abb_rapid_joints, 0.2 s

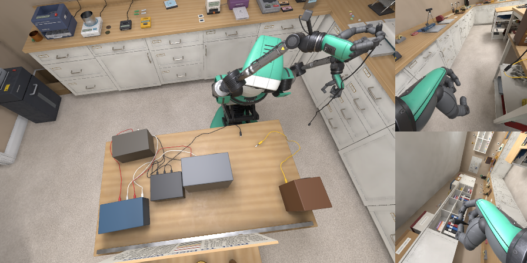R joints 166 -3 -61 38 81 -40 130, 447 154 750, 7 91 41, 100 -8 0, 1, tips 17 35 106, 24 55 107, 7 46 62, -10 43 55, -22 42 50. L joints 142 141 -61 132 109 -98 38, 249 454 137, 26 -39 -88, -82 -57 1, 18, tips 17 -24 107, 17 -69 108, 6 -43 74, -10 -40 66, -21 -39 60. Torso joints 101. Base. Camera 858 -395 1110, -43 0 -90, 10 99 -5
T_ROB_R: MoveAbsJ [165.8,-2.9,-61.2,37.9,81.0,-39.9,130.3], vmax, fine, tool0;
T_ROB_R: g_MoveTo 0.7;
T_ROB_R: Set_thumb [16.7,34.6,106.3];
T_ROB_R: Set_index [24.4,55.0,107.4];
T_ROB_R: Set_middle [6.6,45.6,62.3];
T_ROB_R: Set_ring [-10.1,42.9,55.2];
T_ROB_R: Set_little [-22.4,41.5,50.3];
T_ROB_L: MoveAbsJ [141.9,140.5,-61.5,131.9,109.1,-98.5,38.5], vmax, fine, tool0;
T_ROB_L: g_MoveTo 17.5;
T_ROB_L: Set_thumb [17.2,-23.8,106.9];
T_ROB_L: Set_index [17.0,-69.3,107.9];
T_ROB_L: Set_middle [6.4,-43.3,73.9];
T_ROB_L: Set_ring [-9.6,-40.0,65.9];
T_ROB_L: Set_little [-21.4,-38.9,59.6];
Set_torso [101.1];
Set_base [0.0,0.0,0.0];

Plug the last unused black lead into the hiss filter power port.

T_ROB_R: g_MoveTo 0.0;
T_ROB_R: Set_thumb [21.7,47.6,99.3];
T_ROB_R: Set_index [21.4,43.0,100.4];
T_ROB_R: Set_middle [6.6,45.5,62.4];
T_ROB_R: Set_ring [-10.2,43.0,54.9];
T_ROB_R: Set_little [-22.0,41.5,50.4];
T_ROB_L: g_MoveTo 17.4;
T_ROB_L: Set_thumb [16.6,-23.2,106.8];
T_ROB_L: Set_index [17.2,-69.9,108.3];
T_ROB_L: Set_middle [6.4,-43.4,74.0];
T_ROB_L: Set_ring [-9.7,-40.0,66.0];
T_ROB_L: Set_little [-21.3,-38.9,59.7];
Set_base [0.1,0.1,0.0];
